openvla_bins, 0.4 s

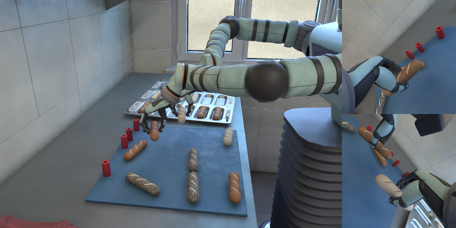R 39 -2 1070, 1 92 39, -100 -2 10, 26, tips 13 19 104, 18 57 105, 3 58 105. L -53 50 950, 2 92 39, 100 -4 4, 26, tips 13 -21 104, 18 -59 105, 3 -60 105. Base. Camera 1270, -1 -92 -39

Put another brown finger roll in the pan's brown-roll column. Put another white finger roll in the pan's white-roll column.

128 127 130 128 128 128 36 128 128 128 128 128 128 128 128 128 128 127 129 128 128 128 34 128 128 128 128 128 128 128 128 128 121 91 97
